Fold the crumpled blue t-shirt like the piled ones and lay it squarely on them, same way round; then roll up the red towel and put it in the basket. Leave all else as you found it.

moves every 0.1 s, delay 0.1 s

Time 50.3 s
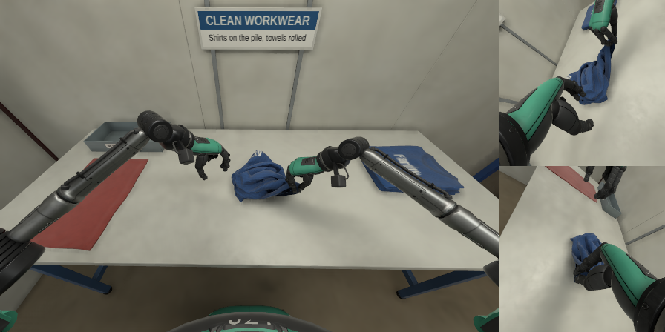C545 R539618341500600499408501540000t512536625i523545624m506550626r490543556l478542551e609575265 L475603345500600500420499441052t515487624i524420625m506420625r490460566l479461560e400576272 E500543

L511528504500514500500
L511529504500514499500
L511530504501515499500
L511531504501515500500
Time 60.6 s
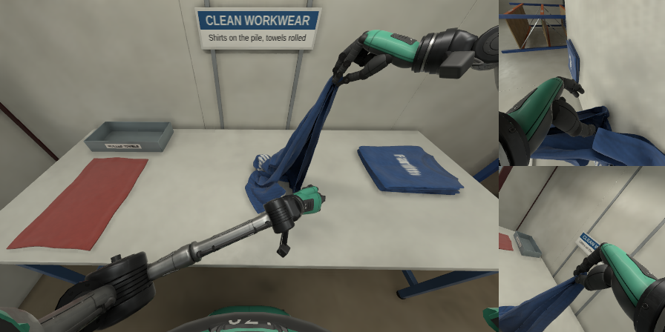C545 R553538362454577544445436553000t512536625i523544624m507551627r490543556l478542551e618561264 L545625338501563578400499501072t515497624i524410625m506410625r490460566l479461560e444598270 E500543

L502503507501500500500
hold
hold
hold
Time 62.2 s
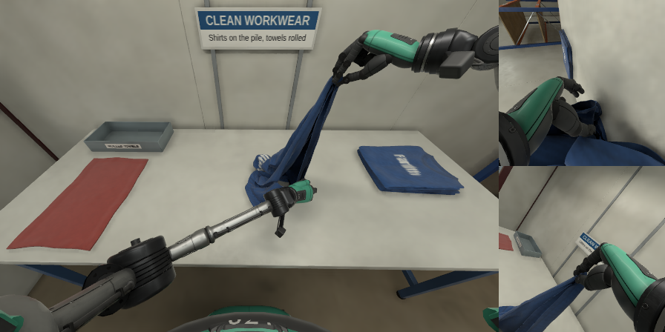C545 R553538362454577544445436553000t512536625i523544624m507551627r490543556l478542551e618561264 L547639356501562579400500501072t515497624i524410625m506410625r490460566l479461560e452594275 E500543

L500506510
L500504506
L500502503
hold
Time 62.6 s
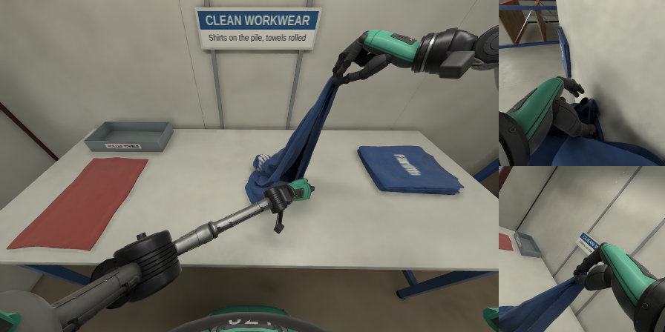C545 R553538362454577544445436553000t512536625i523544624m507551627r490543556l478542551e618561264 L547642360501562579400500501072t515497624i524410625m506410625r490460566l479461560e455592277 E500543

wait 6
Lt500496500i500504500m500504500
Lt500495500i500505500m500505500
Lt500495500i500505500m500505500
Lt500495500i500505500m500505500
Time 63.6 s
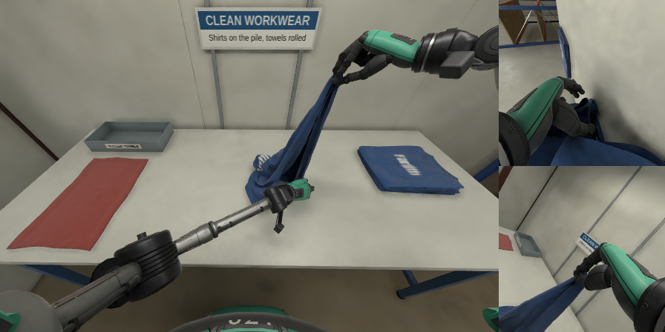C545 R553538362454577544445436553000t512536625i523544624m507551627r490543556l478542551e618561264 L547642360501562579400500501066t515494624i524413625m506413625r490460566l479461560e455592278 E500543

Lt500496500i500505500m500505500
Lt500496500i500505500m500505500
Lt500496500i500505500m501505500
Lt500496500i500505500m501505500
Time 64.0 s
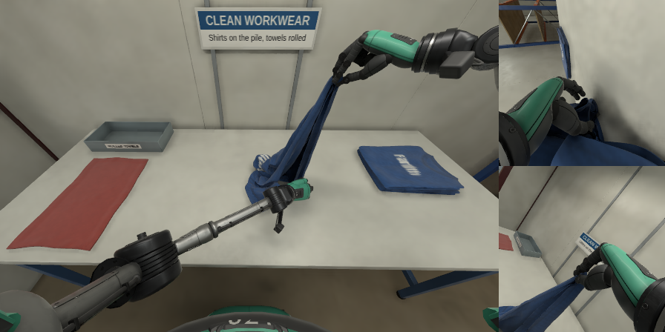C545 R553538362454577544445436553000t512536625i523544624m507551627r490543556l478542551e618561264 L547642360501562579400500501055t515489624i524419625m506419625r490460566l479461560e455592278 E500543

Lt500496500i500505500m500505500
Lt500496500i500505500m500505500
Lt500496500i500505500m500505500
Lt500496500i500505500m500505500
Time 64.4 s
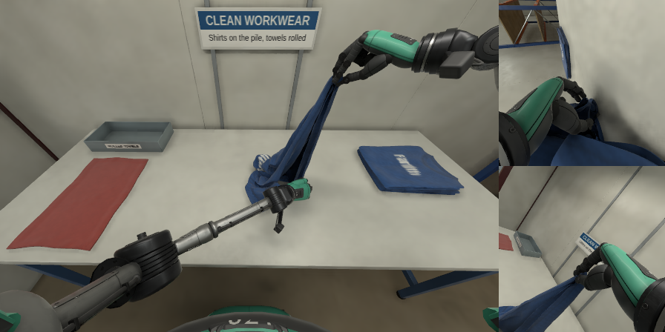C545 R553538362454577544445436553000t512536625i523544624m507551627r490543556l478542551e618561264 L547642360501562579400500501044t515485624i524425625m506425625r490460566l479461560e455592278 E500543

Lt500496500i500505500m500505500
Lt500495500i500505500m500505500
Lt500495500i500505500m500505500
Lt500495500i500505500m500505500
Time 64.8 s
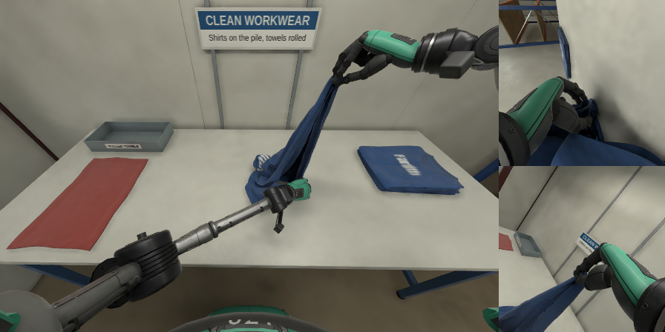C545 R553538362454577544445436553000t512536625i523544624m507551627r490543556l478542551e618561264 L547642360501562579400500501033t515480624i524432625m506432625r490460566l479461560e455592278 E500543

Lt500495500i500505500m500505500
Lt500495500i500505500m500505500
Lt500495500i500505500m500505500
Lt500495500i500505500m500505500
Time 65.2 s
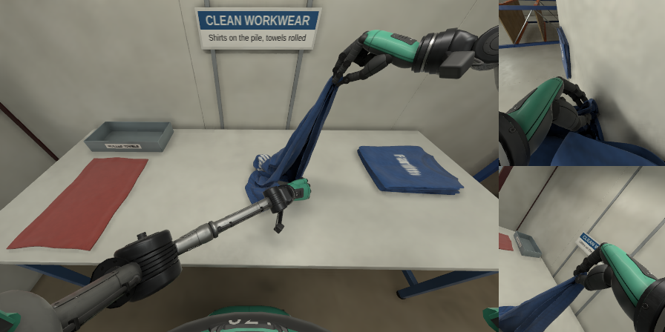C545 R553538362454577544445436553000t512536625i523544624m507551627r490543556l478542551e618561264 L547642360501562579400500501020t515474625i524438626m506438625r490460566l479461560e455592278 E500543

Lt500495500i500506500m500505500
Lt500495500i500506500m500506500
Lt500495500i500506500m500506500
Lt500495500i500506500m500506500
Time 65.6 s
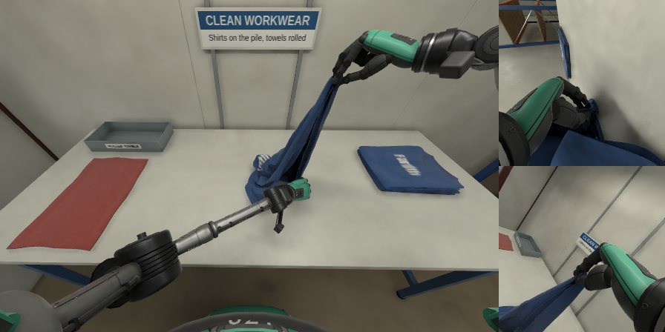C545 R553538362454577544445436553000t512536625i523544624m507551627r490543556l478542551e618561264 L547642360501562579400500501008t515467625i524445626m506445626r490460566l479461560e455592278 E500543

Lt499495500i500506499m500506500
Lt499494500i500505499m500505500
Lt500493499m500504499
Lt500492499i499503499
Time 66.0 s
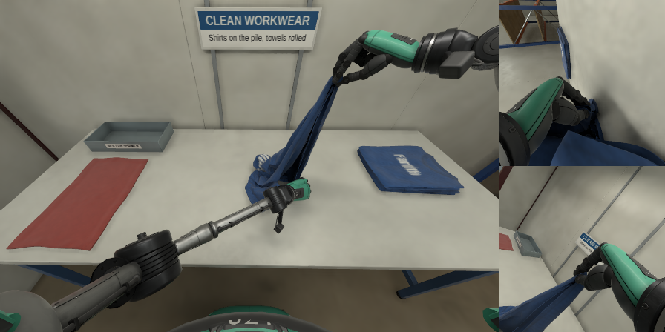C545 R553538362454577544445436553000t512536625i523544624m507551627r490543556l478542551e618561264 L547642360501562579400500501000t515464625i524450626m507450627r490460566l479461560e455592278 E500543

Lt502483494i497507497m498509495r500500499l500500499
Lt504468485i494515493m497517490r500500497l500500497
Lt507455473i492522488m496523484l501500497
Lt507455473m497523484r500500497
Lr500500497l501499497
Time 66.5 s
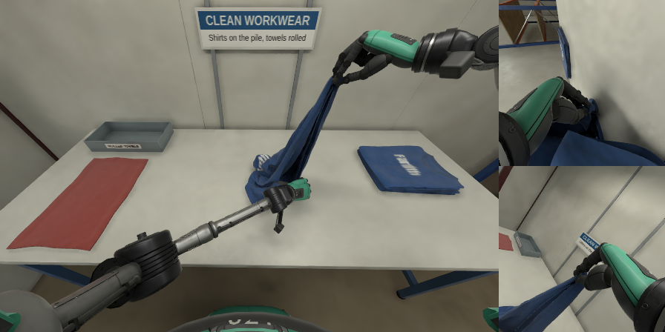C545 R553538362454577544445436553000t512536625i523544624m507551627r490543556l478542551e618561264 L547642360501562579400500501000t514461625i525452625m507451626r490460564l479461557e455592278 E500543

Lr500500497
Li492522488r500500497l500500498
Lr500500497l500500498
Ll500500498
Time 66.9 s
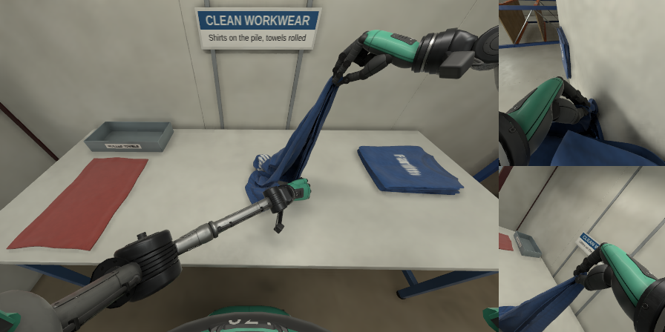C545 R553538362454577544445436553000t512536625i523544624m507551627r490543556l478542551e618561264 L547642360501562579400500501000t514460625i524451625m507451626r490460560l479460554e455592278 E500543

Li492522488r500499498l500499498
Lr500499498
Ll500499499
Lr499499499l500499499
R500499501 L499498499500500499500
R500496503 L498494496498500499500r500498499
R500493505501501501500 L497490493496500498500
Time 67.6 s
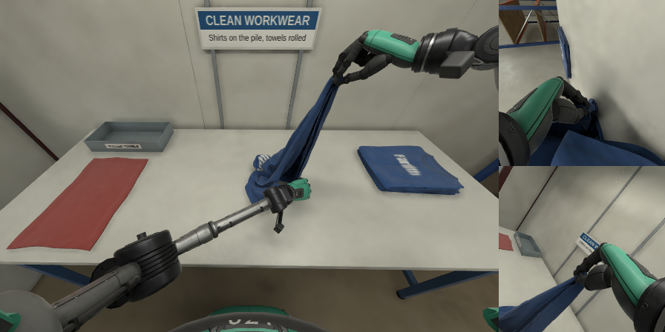C545 R553538362454577544445436553000t512536625i523544624m507551627r490543556l478542551e618561264 L547642360501562579400501501000t514460625i524451625m507451626r490459557l478458551e454592278 E500543

R500491507502501501500 L495484490494500497500
R501489509502501501500 L494479486493500497500
R501487511502501502500 L493475483491500496500
R501485512 L492474482490500496500
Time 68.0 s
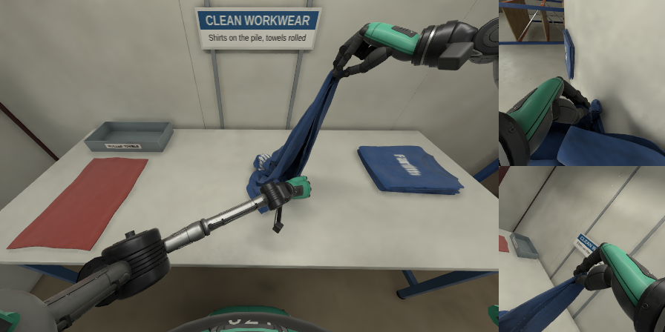C545 R553534365453575546446434553000t512536625i523544624m507551627r490543556l478542551e616560267 L545636355504567574400504501000t514460625i524451625m507451626r490457556l478458551e448592278 E500543

R501485513501501502500 L492473482490500496500
R501485513502501502500 L492473482490500496500
R501486512502501501500 L492473482490500495500
R501485512502501501500 L492473483490500495500
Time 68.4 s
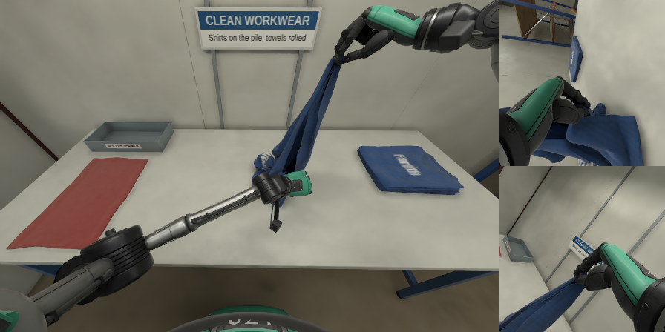C545 R554528371452573548448432552000t512536625i523544624m507551627r490543556l478542551e613559273 L542625347509577563401511500000t514460625i524451625m507451626r490457556l478458551e440590279 E500543

R501485512502501502500 L492472484491500496500
R500485512502501502500 L491471486492501496500
R499486511502502502500 L489471489492501495500
R498486510502502501500 L489471490493501495500
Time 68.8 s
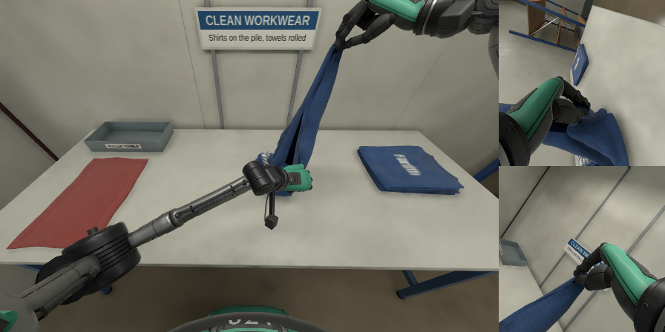C545 R554522377451571550450430551000t512536625i523544624m507551627r490543556l478542551e609557279 L538613340514584553402517499000t514460625i524451625m507451626r490457556l478458551e433589280 E500543

R498486510502502501500 L489470492494500495500
R497486510502502502500 L488470494495500496500
R497486509502502502500 L487469495496501496500
R497486509 L487469495496501495500
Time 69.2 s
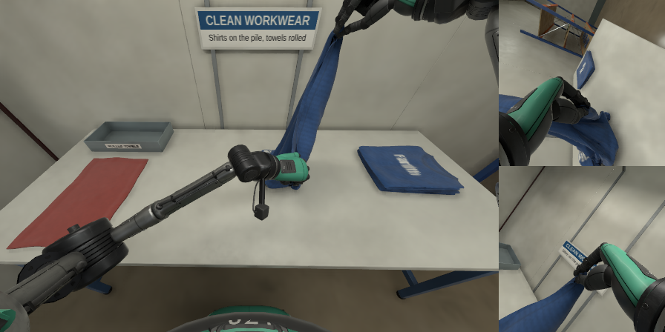C545 R553516381451569553453427550000t512536625i523544624m507551627r490543556l478542551e606554283 L534601336521587545403524498000t514460625i524451625m507451626r490457556l478458551e427586281 E500543

R497487509502502501500 L487470494495501495500
R497486509502502501500 L488470495495501495500
R497486509502502501500 L487469495496501495500
R497486509502502501500 L487469495496501495500
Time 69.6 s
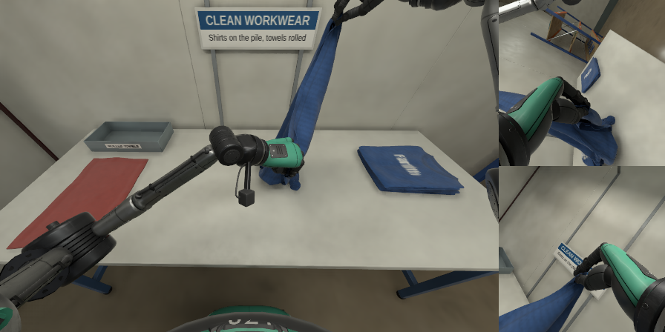C545 R552510386451567556455426550000t512536625i523544624m507551627r490543556l478542551e603551287 L529588333528588539405531498000t514460624i524451625m507451626r490457556l478458551e422583282 E500543

R497487510502502502500 L487470495495501495500
R497486510 L488470494495501495500
R497486509502501501500 L488470495496501495500
R497486509502502501500 L487469495496501495500
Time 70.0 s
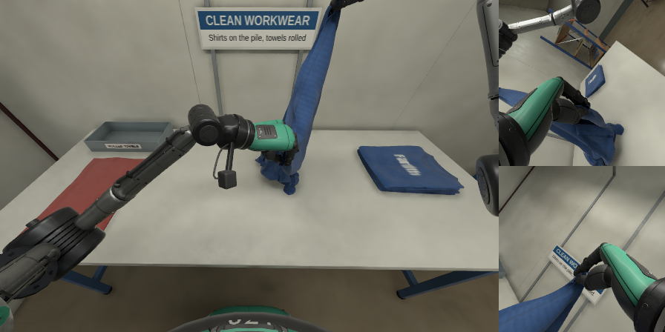C545 R550505390451565558458424549000t512536625i523544624m507551627r490543556l478542551e600548290 L523575331535587534408538497000t514460624i524451625m507451626r490457556l478458551e418580282 E500543

R497487509502502502500 L487469495496501495500
R497486509502502502500 L487470494496501495500
R496486509502502501500 L488470494495501495500
R497487509502502501500 L488470495495501495500
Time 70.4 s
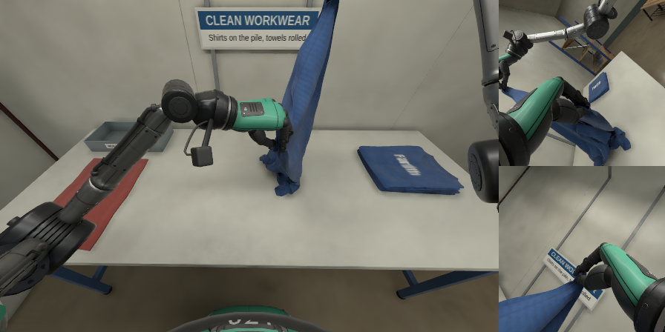C545 R549499394451562561461422548000t512536625i523544624m507551627r490543556l478542551e596544294 L518562328542586528411545496000t514460624i524451625m507451626r490457556l478458551e415577283 E500543

R497486510 L487470495496501495500
R497486510502502501500 L487469495496501495500
R497486509502502502500 L487469495496501495500
R497487509502502502500 L488470495496501495500
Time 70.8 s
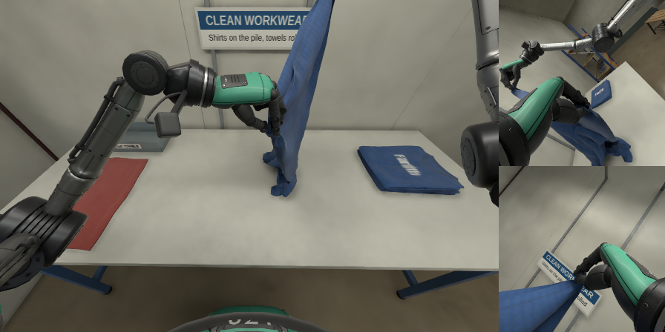C545 R548493399451560563463420547000t512536625i523544624m507551627r490543556l478542551e592539296 L513548326549584522414551494000t514460624i524451625m507451626r490457556l478458551e413573284 E500543

R496487508502502501500 L488470495496501495500
R496487508502502501500 L487470496496501495500
R496488507 L487470497497501495500
R496489507502502501500 L487470498498501495500
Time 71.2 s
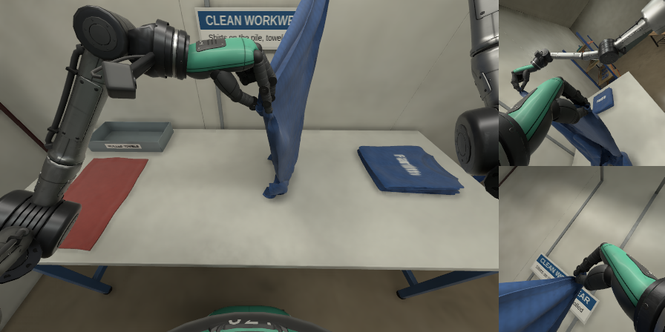C545 R546488403452558566466418546000t512536625i523544624m507551627r490543556l478542551e588535299 L508535324555582517418557492000t514460624i524451625m507451626r490457556l478458551e412570286 E500543

R495489506502502501500 L487470500499500495500
R495490505502502501500 L487469501499500495500
R495490504502502501500 L487469501499500495500
R494491504 L487469501500500495500
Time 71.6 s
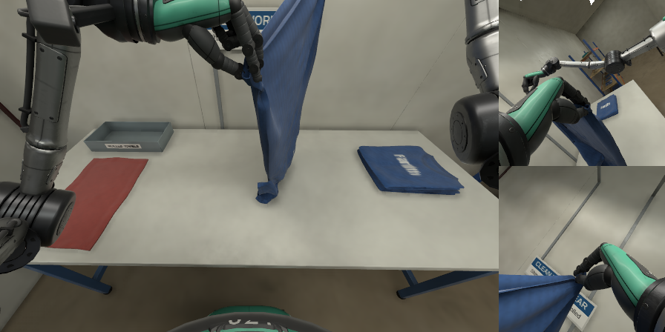C545 R544483406452556568468417545000t512536625i523544624m507551627r490543556l478542551e584531300 L502522324561578514423563491000t514460624i524451625m507451626r490457556l478458551e411566288 E500543

R494491504502501501500 L487470502500500495500
R494490504502502501500 L488470501500500495500
R495491505502502501500 L487470501500500495500
R495491505 L487470502500500495500
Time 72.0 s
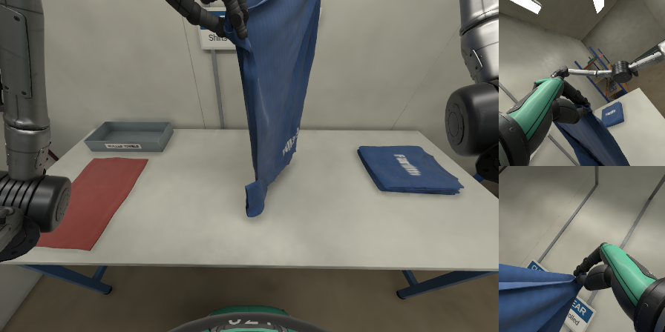C545 R542480408453553570470415544000t512536625i523544624m507551627r490543556l478542551e581528301 L497509324567573514427568491000t514460624i524451625m507451626r490457556l478458551e412561291 E500543

R494491504501501501500 L487470502500499495500
R494490504502502501500 L487469501500499495500
R495490504502502501500 L487469501500500495500
R494491504502502501500 L487470501500500495500
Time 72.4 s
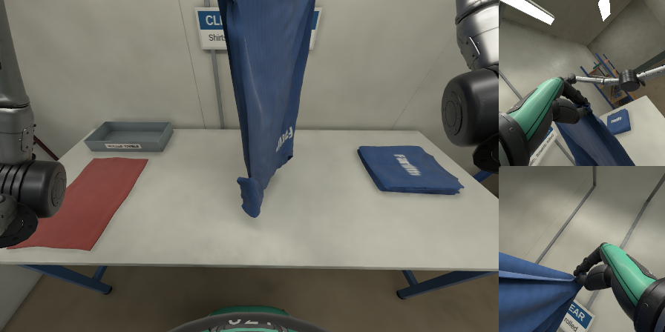C545 R539476410454551572472414543000t512536625i523544624m507551627r490543556l478542551e578525301 L491496325572568515432573490000t514460624i524451625m507451626r490457556l478458551e412555293 E500543

R495491505 L487470501500500495500
R494491505502501501500 L487470502500500495500
R494491504502502501500 L487470501500500495500
R495491504501502501500 L488470501500500495500
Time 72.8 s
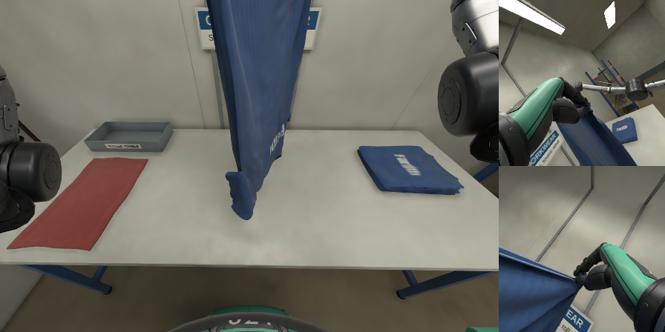C545 R537472412455549574474413542000t512536625i523544624m507551627r490543556l478542551e574521302 L486483326576563514438578491000t514460624i524451625m507451626r490457556l478458551e413548295 E500543

R495492504501501501500 L489473501500499496500
R496493503502501501500 L490478501500499496500
R497495502 L492483500500500497500
R499496502 L495488500500500498500
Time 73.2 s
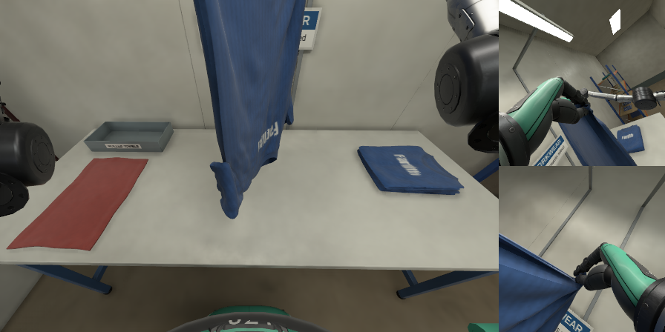C545 R535469414455547576476412541000t512536625i523544624m507551627r490543556l478542551e570517302 L481471327580558514443581490000t514460624i524451625m507451626r490457556l478458551e414541297 E500543

hold
R500499500
hold
hold
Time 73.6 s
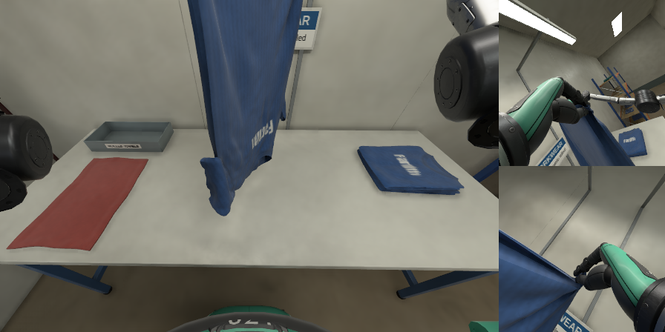C545 R534468415456547576476412540000t512536625i523544624m507551627r490543556l478542551e569515301 L480468327581557514444582490000t514460624i524451625m507451626r490457556l478458551e414540297 E500543

hold
hold
hold
E500498
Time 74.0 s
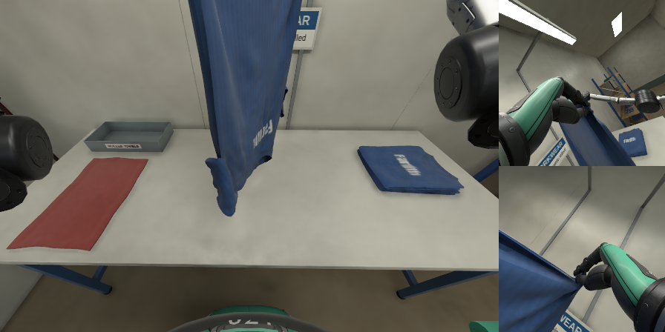C545 R534468415456547576476412540000t512536625i523544624m507551627r490543556l478542551e569515301 L480469327581557514444582490000t514460624i524451625m507451626r490457556l478458551e414540297 E500543

E498482
E494456
E490433
E489428
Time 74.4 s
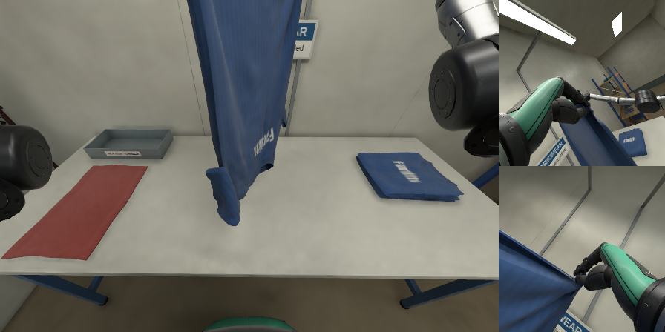C541 R533469414455547576476412540000t512536625i523544624m507551627r490543556l478542551e569517301 L480470327581557515444582490000t514460624i524451625m507451626r490457556l478458551e413541296 E499539

E491446
hold
hold
hold
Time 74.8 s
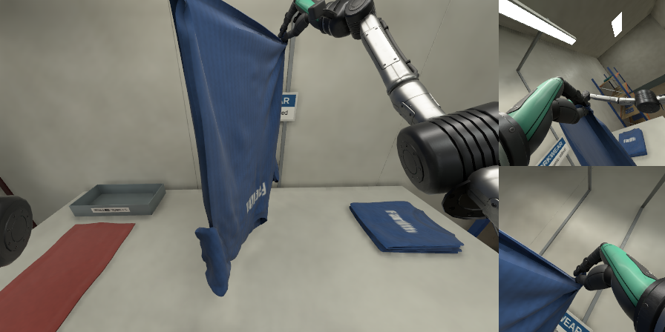C527 R526474414452547574474412539000t512536625i523544624m507551627r490543556l478542551e566522302 L476475324580557518444582488000t514460624i524451625m507451626r490457556l478458551e411546291 E497525

hold
hold
hold
hold
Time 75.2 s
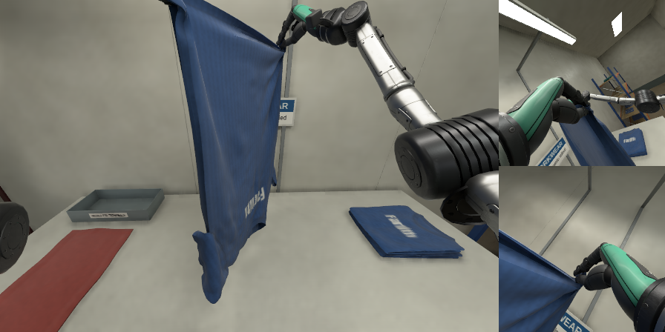C526 R526475414452547574474412539000t512536625i523544624m507551627r490543556l478542551e566522302 L476475324580557518444582488000t514460624i524451625m507451626r490457556l478458551e411547290 E497524

hold
hold
hold
hold
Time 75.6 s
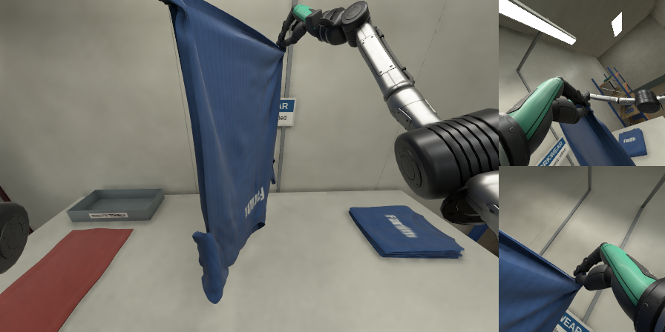C526 R526475414452547574474412539000t512536625i523544624m507551627r490543556l478542551e566522302 L476475324580557518444582488000t514460624i524451625m507451626r490457556l478458551e411547290 E497524

hold
hold
hold
hold
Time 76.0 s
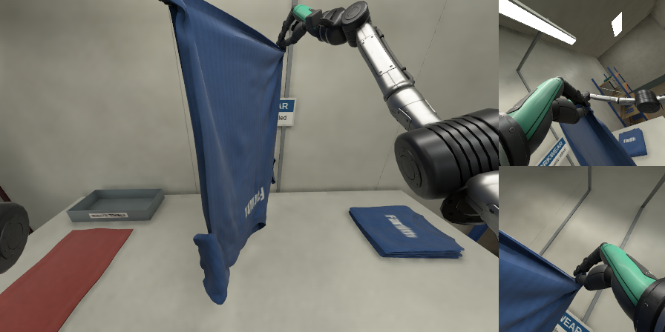C526 R526475414452547574474412539000t512536625i523544624m507551627r490543556l478542551e566522302 L476475324580557518444582488000t514460624i524451625m507451626r490457556l478458551e411547290 E497524

hold
hold
hold
hold
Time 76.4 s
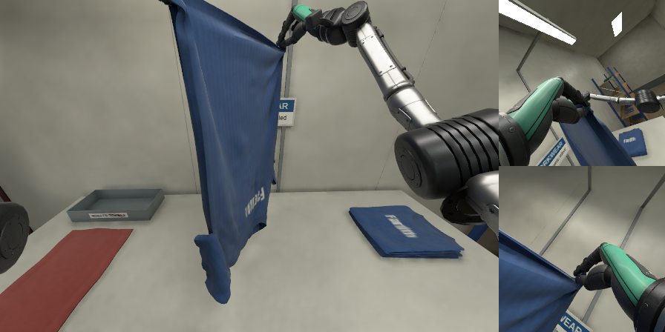C526 R526475414452547574474412539000t512536625i523544624m507551627r490543556l478542551e566522302 L476475324580557518444582488000t514460624i524451625m507451626r490457556l478458551e411547290 E497524

hold
hold
hold
hold
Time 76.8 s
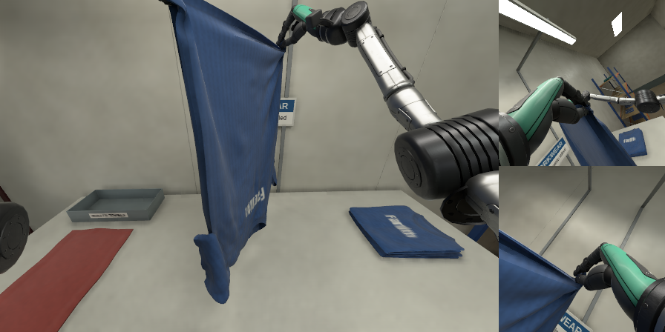C526 R526475414452547574474412539000t512536625i523544624m507551627r490543556l478542551e566522302 L476475324580557518444582488000t514460624i524451625m507451626r490457556l478458551e411547290 E497524

hold
hold
hold
hold
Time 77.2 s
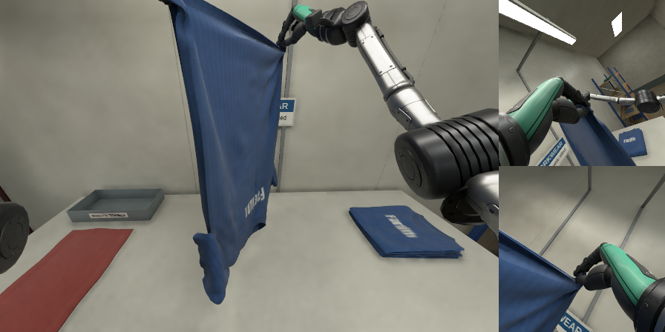C526 R526475414452547574474412539000t512536625i523544624m507551627r490543556l478542551e566522302 L476475324580557518444582488000t514460624i524451625m507451626r490457556l478458551e411547290 E497524

hold
hold
hold
hold
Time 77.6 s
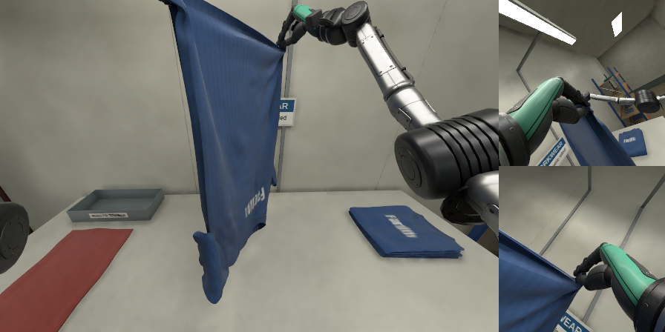C526 R526475414452547574474412539000t512536625i523544624m507551627r490543556l478542551e566522302 L476475324580557518444582488000t514460624i524451625m507451626r490457556l478458551e411547290 E497524

hold
hold
hold
hold
